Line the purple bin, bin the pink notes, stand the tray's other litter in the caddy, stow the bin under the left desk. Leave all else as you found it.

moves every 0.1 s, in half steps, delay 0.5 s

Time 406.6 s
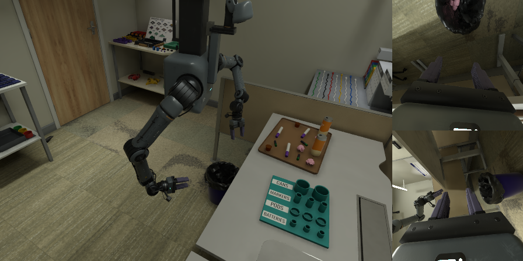C534 R498762501593510536491599497040e438672461 L582724574514596477586500551071e574626660

L583454452
L585462450
L589470448e549486443
L591476448
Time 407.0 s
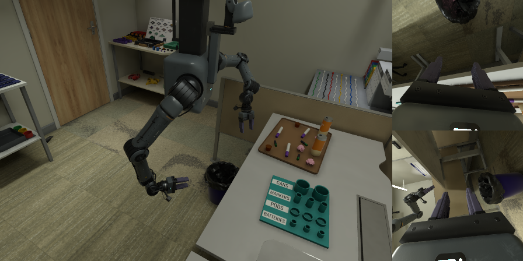C534 R498762501593510536490599497040e438672461 L593708567514596478586500551071e581622656

L591480448
L591482448
L591484446
L593484446
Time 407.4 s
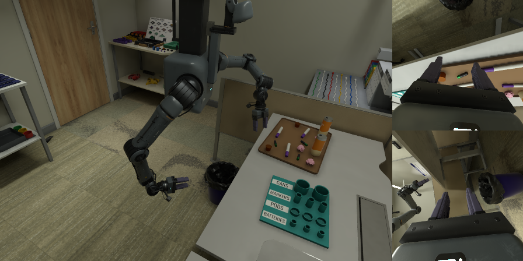C534 R498762501593510536491599497040e438672461 L614698555513597478586500551071e594618642

L593490448
L591496448e528486421
L591500448
L593504448
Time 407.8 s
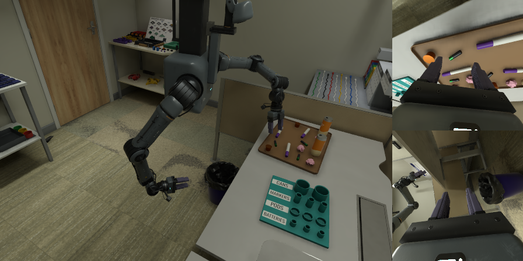C534 R498762501593510536490599497040e438672461 L634694544513597478586500551071e603617628

L579512456
L551520471
L526524487
L508520500500498500500
